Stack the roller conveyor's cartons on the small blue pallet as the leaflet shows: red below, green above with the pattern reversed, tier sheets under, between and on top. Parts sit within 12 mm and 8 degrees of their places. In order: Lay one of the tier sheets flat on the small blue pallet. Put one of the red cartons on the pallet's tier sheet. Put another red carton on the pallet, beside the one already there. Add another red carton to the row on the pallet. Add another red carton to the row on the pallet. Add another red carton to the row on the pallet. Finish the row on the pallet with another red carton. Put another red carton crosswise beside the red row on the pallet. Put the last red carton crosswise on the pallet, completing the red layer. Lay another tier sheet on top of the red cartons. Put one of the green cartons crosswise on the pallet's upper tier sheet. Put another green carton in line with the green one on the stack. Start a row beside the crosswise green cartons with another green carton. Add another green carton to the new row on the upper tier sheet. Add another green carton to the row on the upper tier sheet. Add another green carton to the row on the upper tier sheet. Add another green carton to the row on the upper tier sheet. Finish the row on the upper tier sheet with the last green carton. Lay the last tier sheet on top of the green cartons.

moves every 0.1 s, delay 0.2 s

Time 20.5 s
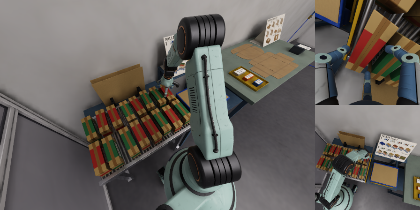C555 R519662399495599511410500456093t500445647i547528647m453527647e531536332 E469555

R500519500t500513500i490494500m510494500
R500515500t500512500i490494500m510494500
R500508500t500503500i495497500m505497500
Rt500514497i484489496m516489496
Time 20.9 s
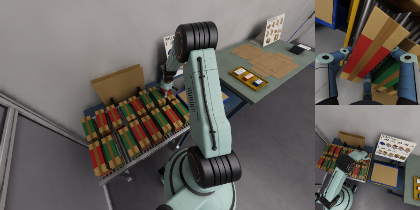C555 R519670399495599511410500456079t500453647i541524647m459524647e530541336 E469555

Rt500526493i471481489m529481489
Rt500532490i466478485m534478485
Rt500532490i475478488m525478488
Rt500539486i481475488m520475488
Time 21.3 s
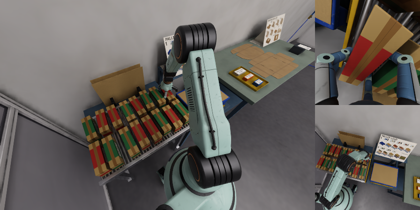C555 R519671399495599511410500456066t500454646i531523645m468522645e530542337 E469555

Rt500537488i485474490m515474490
Ri486473490m514473490
hold
Ri488472490m513473490
R501499500i489472490m512472490
R501492500
R501483500i490472490m510472490
